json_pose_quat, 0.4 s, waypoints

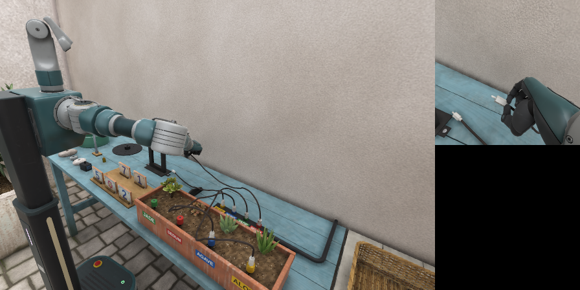R 503 -306 154, 24 27 -93, 97 -15 20, 0, tips 18 37 106, 19 53 107, 7 45 63, -10 42 56, -22 42 51. Base. Camera -375 -915 690, 82 42 -40, 48 -88 6
{"arm": {"position": [0.503, -0.306, 0.154], "rotation": [0.024, -0.736, -0.652, -0.181], "gripper": 0.000, "thumb": [0.018, 0.037, 0.106], "index": [0.019, 0.053, 0.107], "middle": [0.007, 0.045, 0.063], "ring": [-0.010, 0.042, 0.056], "little": [-0.022, 0.042, 0.051]}, "base": [0.000, 0.000, 0.000]}

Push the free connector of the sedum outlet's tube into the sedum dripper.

{"arm": {"position": [0.441, -0.362, 0.241], "rotation": [-0.142, -0.619, -0.744, -0.208], "thumb": [0.021, 0.059, 0.091], "index": [0.023, 0.034, 0.093], "middle": [0.007, 0.044, 0.064], "little": [-0.021, 0.041, 0.051]}}
